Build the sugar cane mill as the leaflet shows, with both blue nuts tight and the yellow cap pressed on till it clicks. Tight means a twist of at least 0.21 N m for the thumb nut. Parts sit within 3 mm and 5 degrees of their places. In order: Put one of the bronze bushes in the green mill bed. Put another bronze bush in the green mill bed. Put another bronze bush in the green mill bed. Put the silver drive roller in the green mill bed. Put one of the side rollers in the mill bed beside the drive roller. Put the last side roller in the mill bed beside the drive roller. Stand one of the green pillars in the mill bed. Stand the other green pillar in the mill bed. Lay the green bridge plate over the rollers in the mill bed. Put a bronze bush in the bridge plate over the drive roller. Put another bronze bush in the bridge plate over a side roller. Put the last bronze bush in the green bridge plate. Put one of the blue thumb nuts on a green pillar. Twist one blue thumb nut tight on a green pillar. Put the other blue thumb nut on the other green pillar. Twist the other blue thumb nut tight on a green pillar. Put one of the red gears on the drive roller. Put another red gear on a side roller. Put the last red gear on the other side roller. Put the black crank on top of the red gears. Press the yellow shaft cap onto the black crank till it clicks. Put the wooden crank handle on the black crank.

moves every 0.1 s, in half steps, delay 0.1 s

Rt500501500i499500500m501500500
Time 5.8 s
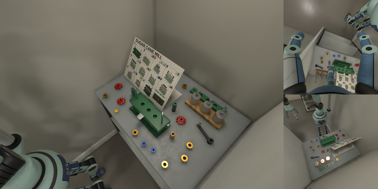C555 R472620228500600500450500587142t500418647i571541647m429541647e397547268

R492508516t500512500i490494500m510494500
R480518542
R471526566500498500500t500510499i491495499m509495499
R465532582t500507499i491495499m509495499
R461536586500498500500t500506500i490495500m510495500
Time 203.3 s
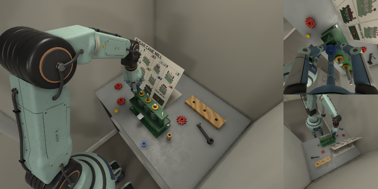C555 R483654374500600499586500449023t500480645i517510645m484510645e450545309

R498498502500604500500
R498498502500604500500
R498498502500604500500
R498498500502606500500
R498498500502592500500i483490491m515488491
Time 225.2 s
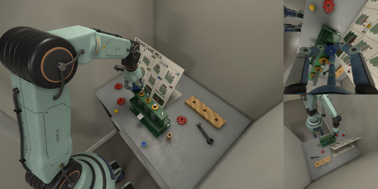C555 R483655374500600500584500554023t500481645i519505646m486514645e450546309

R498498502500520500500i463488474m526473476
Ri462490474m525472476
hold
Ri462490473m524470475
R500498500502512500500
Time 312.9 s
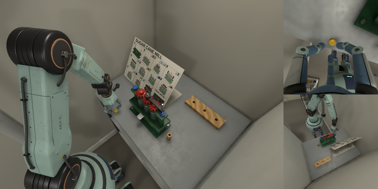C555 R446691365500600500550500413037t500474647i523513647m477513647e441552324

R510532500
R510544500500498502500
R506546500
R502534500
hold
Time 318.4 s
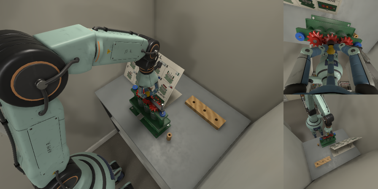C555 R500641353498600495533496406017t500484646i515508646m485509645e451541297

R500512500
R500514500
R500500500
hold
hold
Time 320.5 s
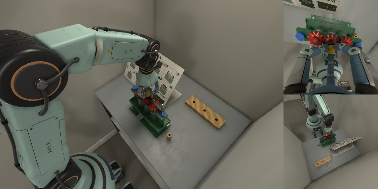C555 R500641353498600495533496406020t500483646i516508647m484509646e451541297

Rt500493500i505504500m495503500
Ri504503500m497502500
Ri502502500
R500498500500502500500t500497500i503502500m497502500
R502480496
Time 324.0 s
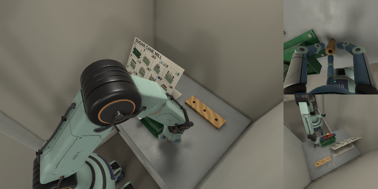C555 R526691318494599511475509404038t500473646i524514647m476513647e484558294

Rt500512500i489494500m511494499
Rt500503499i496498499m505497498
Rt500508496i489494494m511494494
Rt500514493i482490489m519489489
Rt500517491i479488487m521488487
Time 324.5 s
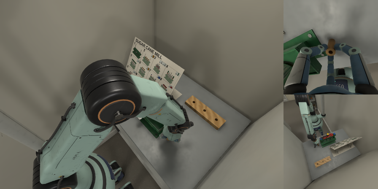C555 R526691318494599511475509404020t500482647i516509646m485509646e484558294

Ri479488487m521488487
hold
hold
R500470500500502500500
R500438500
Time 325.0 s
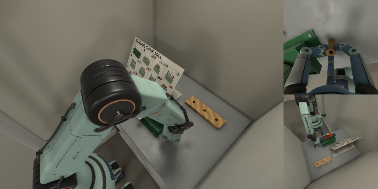C555 R526691318494599511474509404019t500483646i516509646m485509646e484558294

R500414500500504500500
R500402500498508502500
R500394502498508502500
R500394502498508500500
R500396502496508500500
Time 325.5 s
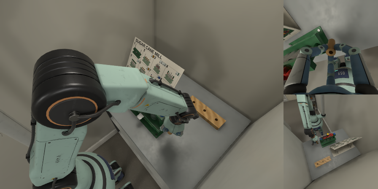C555 R526665319495599510469508405019t500483646i516509646m485509646e470547289

R502394502496506502500
R502394504498506502500
R500396506498508502500
R492400516498508502500
R484402528498508500500
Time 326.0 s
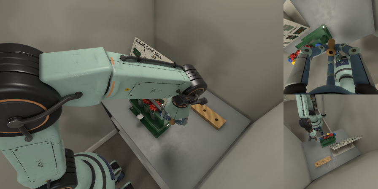C555 R526636320496600508462506408019t500483646i516509646m485509646e457539284

R472410540496508500500
R465420550498506502500
R465444550498504502500
R470472542500504502500
R482504526
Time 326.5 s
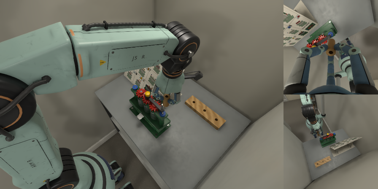C555 R518616331497600506457504410019t500483646i516509646m485509646e448536283

R494524510
R498522502
R500508500500500500500
hold
R500500500
R500502500
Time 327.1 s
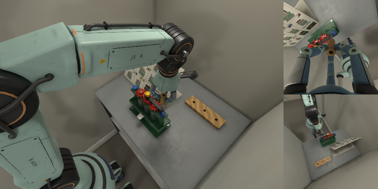C555 R516619333496600506456504410019t500483646i516509646m485509646e448537284

R500504500
R498508502498500500500
R498510504
R498510504498500500500
R500510502
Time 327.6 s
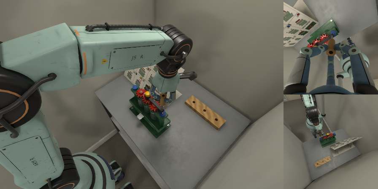C555 R516621334496600505456503410019t500483646i516509646m485509646e448537284

R500510500
R500510500
R498510500
R500510500
R500510500
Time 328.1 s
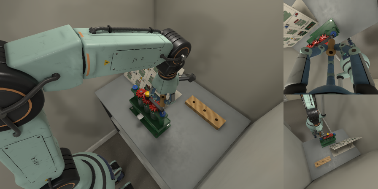C555 R516624334496600505456502410019t500483646i516509646m485509646e449537285

R500510500
R500510500
hold
hold
hold
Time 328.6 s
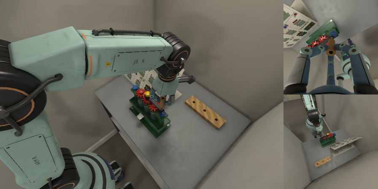C555 R516626334496600505456503410019t500483646i516509646m485509646e450537285

R498516498
R498532500498500500500
R498536500
R498532500
R498522500
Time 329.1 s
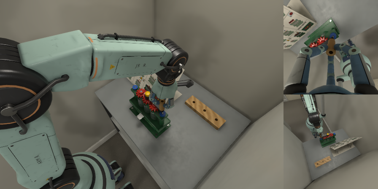C555 R515632334496600504456502410019t500483646i516509646m485509646e451538286

R498514500t500511495i483490491m516490491
R498508500t500504498i494497497m505496497
Rt500499500i501501500m499500500
Rt500497500i502502500m497502500
Rt500495500i504502500m496502500
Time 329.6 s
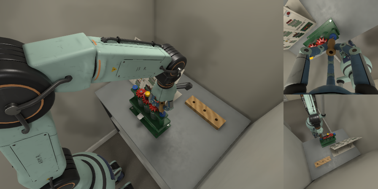C555 R515635334496600504456502410023t500481646i518510647m484510647e452538287

Rt500493500i505503500m493504500
Rt500495500m495503500
Ri502501500
R502496500
R502476500
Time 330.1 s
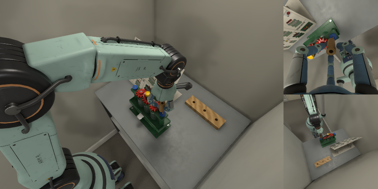C555 R515635334496600504456502410036t500474646i523513647m478513646e452538287

R500450500t500493500i505503500m494503500
R494424500498500498500t500483500i514509500m485508500
R486414500
R468428500498500498500
R450450501496500498500t500497500i504502500
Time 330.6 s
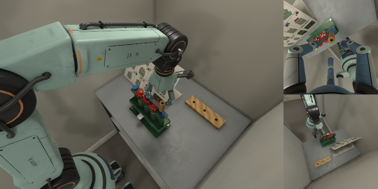C555 R513618334497600503456502410065t500459646i535520647m465520647e447536284

R432468501496500498500m499501500
R422474501496500498500
R432468499498500498500
R452464499498500498500
R476476500
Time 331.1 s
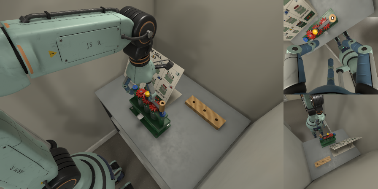C555 R497609333500600500456500410069t500457646i537521647m463521646e434533275

R494492502
hold
hold
hold
hold
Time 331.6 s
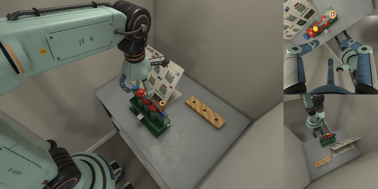C555 R494606334500600500456500410069t500457646i537521647m463521646e432533274

R500500500
hold
hold
hold
hold
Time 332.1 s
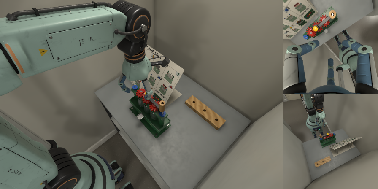C555 R494606333500600500456500410069t500457646i537521647m463521646e432533274

done
